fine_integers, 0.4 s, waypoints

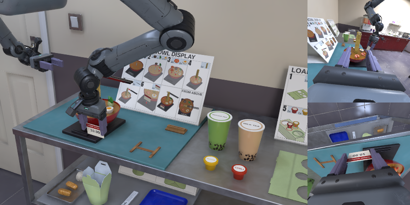R 211 -48 960, 18 12 -98, -27 96 7, 69. L 338 331 1087, 3 -100 0, -100 -3 0, 46. Base. Camera -517 -920 1556, 71 58 -40, 64 -77 1
21080,-4780,95993,-3958,29108,1430,6888,33786,33065,108660,12299,-11911,12377,4631,0,0,0

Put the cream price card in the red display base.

21079,-4856,95989,-3959,29112,1416,5889,33775,32982,108638,12299,-11909,12380,4631,-921,9364,-664
